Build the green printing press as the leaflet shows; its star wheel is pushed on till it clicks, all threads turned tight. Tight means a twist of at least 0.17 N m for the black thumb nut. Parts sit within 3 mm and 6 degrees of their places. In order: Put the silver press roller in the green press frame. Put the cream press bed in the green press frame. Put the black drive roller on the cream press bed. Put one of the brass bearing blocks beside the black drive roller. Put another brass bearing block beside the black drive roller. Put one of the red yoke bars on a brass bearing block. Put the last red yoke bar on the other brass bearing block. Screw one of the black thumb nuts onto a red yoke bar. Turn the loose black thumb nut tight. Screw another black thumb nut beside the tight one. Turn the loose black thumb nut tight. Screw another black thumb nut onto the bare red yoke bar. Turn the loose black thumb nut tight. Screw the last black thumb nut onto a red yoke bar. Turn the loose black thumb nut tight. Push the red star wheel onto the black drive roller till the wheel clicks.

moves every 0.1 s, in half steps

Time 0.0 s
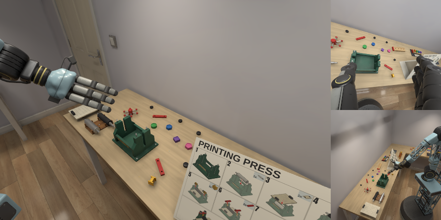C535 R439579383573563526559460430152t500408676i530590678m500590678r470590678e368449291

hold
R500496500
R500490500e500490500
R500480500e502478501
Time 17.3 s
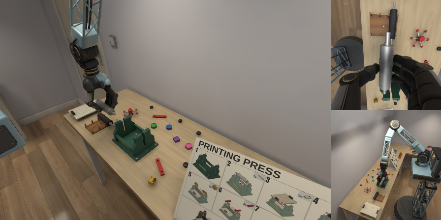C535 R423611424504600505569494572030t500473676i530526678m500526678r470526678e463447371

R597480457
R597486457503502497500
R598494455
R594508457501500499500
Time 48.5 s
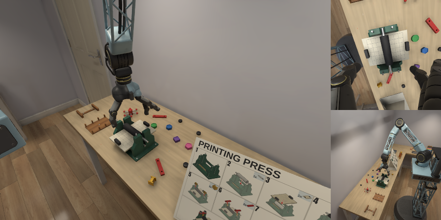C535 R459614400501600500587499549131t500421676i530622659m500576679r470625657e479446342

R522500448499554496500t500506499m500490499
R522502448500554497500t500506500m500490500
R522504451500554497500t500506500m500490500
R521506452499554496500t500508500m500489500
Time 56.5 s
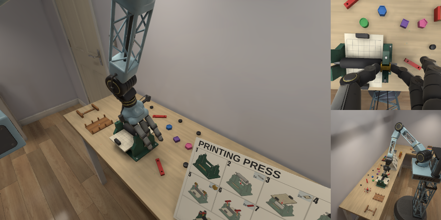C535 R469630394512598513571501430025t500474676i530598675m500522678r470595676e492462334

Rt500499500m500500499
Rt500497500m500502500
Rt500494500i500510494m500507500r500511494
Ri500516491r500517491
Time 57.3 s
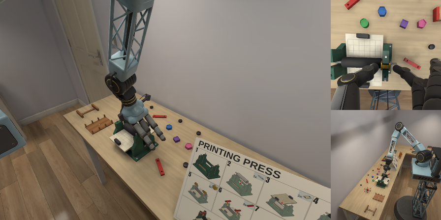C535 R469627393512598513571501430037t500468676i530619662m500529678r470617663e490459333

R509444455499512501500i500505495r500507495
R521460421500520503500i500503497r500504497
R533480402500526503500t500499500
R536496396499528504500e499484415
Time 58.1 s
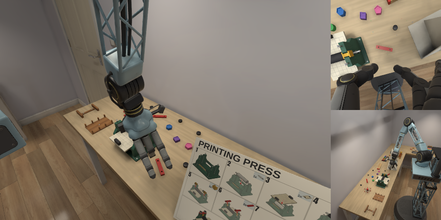C535 R482619357512599508543502410041t500467676i530625657m500531678r470624657e485446302

R544510402499532501500
R546510400499532501500e491500431
R547510402499534501500e490500435
R550512402499534501500e490500443
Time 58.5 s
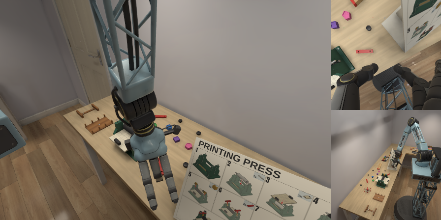C535 R492621336513599504520502402041t500467676i530625657m500531678r470624657e483446287

R551512403497534500500e490502452
R553512405497534500500e489502457
R553512405497534500500e491504462
R557512406497534500500e494506467
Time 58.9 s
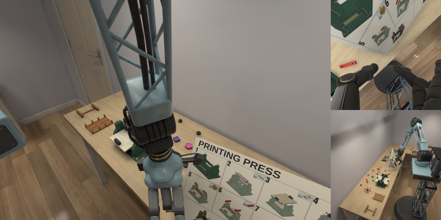C535 R503624315512599500494501400041t500467676i530625657m500531678r470625657e481446277

R558514408499534499500e498508472
R560514409497534497500e500510477
R561514411497534497500e502514476
R564514411497532497500e503520472
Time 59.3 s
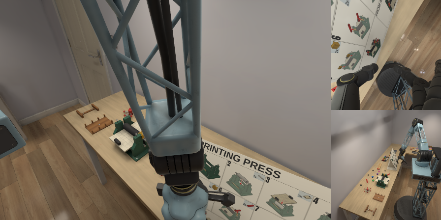C535 R516627295513599496469500405041t500467676i530625657m500531678r470625657e481449272

R567514414499532499500e504524463
R568514415499532499500e502532453
R571514418497530497500e501536449
R572516419497528497500
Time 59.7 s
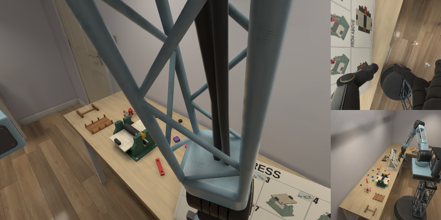C535 R530630277512599492448499415041t500467676i530625657m500531678r470625657e481456261

R578516422499526496500
R581518425499524496500
R582518429499520496500
R586518434499516496500
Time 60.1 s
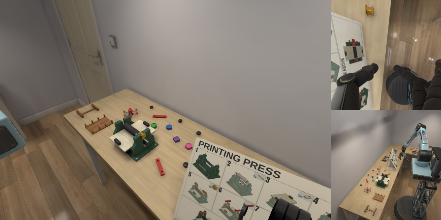C535 R545634262512599490435500424041t500467676i530625657m500531678r470625657e481467250

R590518438
R593520444
R597520451
R600522459
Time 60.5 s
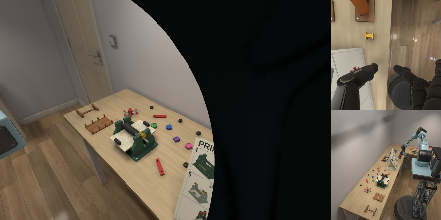C535 R564638249512599489431500428041t500467676i530625657m500531678r470625657e484483241

R604522469
R604524484
R592524497
R568522507
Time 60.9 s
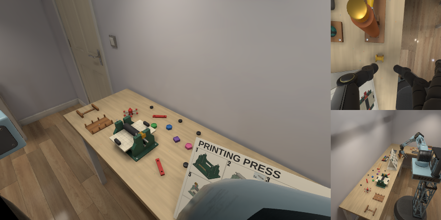C535 R586643243511599489431500428041t500467676i530625657m500531678r470625657e490503243

R537512506
R513504504
hold
hold
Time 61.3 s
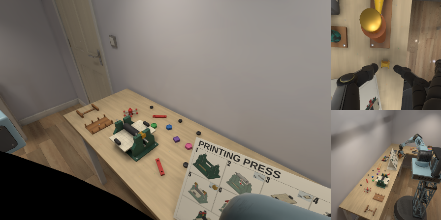C535 R593645244512599489431500428041t500467676i530625657m500531678r470625657e492508245

hold
hold
hold
R501498501
hold
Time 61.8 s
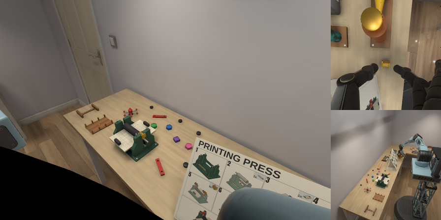C535 R593645244513598488431500428041t500467676i530625657m500531678r470625657e492507245

hold
R499502501
R497514503500502500500
R496528504
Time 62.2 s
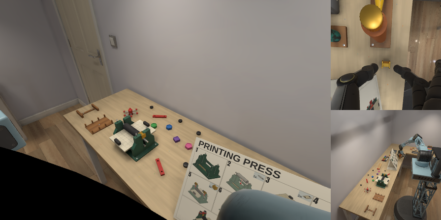C535 R593647245513599488430500428041t500467676i530625657m500531678r470625657e492508245

R497538503499502501500
R501540499t500502500m500498500
R501530499t500505500m500494500
R499516499t500509500m500491500
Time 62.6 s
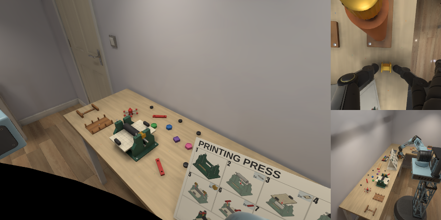C535 R593654245512599488430500429035t500470676i530625657m500528678r470625657e493515247

R499504499t500507500m500497500
Rt500505499i500498502m500493498r500498501
Rt500501500i500501500m500498500r500500499
Rt500503500m500499500r500501499
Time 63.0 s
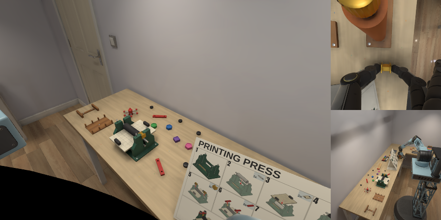C535 R593655245512599488430500429025t500475676i530625657m500524678r470623658e493515247

Rt500506499i500498501m500492498r500500501
Rt500512496i500495505m500482493r500497503
R500494500t500516493i500492507m500474489r500493506
R500468500i500492506r500493506
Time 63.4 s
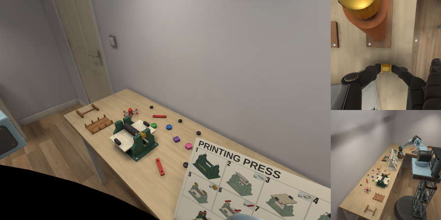C535 R593654245512599488430500429021t500477675i530618663m500522677r470620661e493515247

R499434501t500516494i500492506m500474490r500492506
R496400507500494500500i500493505r500492506e486416491
R490380513501488501500i500492505r500492506e478400488
R483372525501482501500r500492505
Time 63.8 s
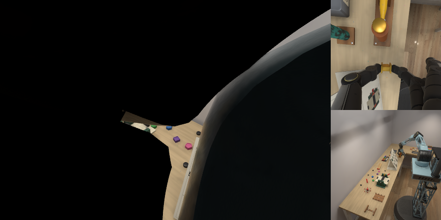C535 R591632247513598488434500425021t500477675i530608670m500522678r470611668e490498245

R471376539501480504500i500494504m500474489r500492505
R458386554501478504500i500494503r500492505
R448396567501476504500r500492504
R438408577501474504500
